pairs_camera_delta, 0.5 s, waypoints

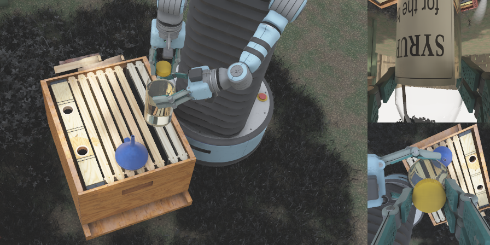R -54 -154 1342, -12 57 81, -99 -6 -10, 41. L -65 -94 1429, -95 14 29, -5 82 -57, 76. Camera 1909, 12 -57 -82

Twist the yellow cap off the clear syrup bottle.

R: position x=+1 y=-3 z=-2 rotation rx=+2.9 ry=-14.0 rz=-19.8 grip=-10 | L: position x=+0 y=+0 z=+0 rotation rx=+0.0 ry=+0.1 rz=-0.1 grip=-9
